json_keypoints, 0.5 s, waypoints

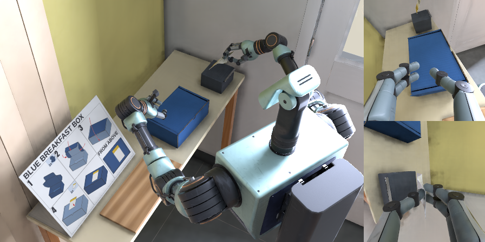R 731 -378 991, 67 46 -58, 54 24 81, 0, tips 0 -6 144, 12 6 146, -12 6 146. L 653 9 960, 28 -71 -64, -96 -18 -22, 20, tips 0 19 146, 12 -18 147, -12 -18 147. Base. Camera -419 638 2248, 56 -38 -74, -55 -83 1
{"right": {"points": [650.1, -433.0, 1060.2, 725.6, -380.7, 982.4, 736.3, -375.9, 998.6], "thumb": [0.0, -6.2, 144.5], "index": [11.5, 5.9, 146.0], "middle": [-11.5, 5.7, 145.8]}, "left": {"points": [619.2, 94.7, 1036.9, 634.0, 5.5, 955.6, 671.9, 12.6, 964.3], "thumb": [0.0, 18.9, 145.8], "index": [11.5, -17.6, 146.7], "middle": [-11.5, -17.9, 146.6]}, "base": [0.0, 0.0, 0.000]}

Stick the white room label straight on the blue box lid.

{"right": {"points": [621.7, -313.0, 1064.4, 697.3, -260.9, 986.5, 708.1, -256.1, 1002.7], "thumb": [0.0, 7.4, 137.4], "index": [11.5, -5.1, 140.6], "middle": [-11.5, -5.3, 140.6]}, "left": {"points": [618.8, 94.8, 1037.2, 633.5, 5.6, 955.8, 671.7, 12.8, 964.6], "thumb": [0.0, 19.2, 145.9], "index": [11.5, -17.5, 146.8], "middle": [-11.5, -17.7, 146.7]}}
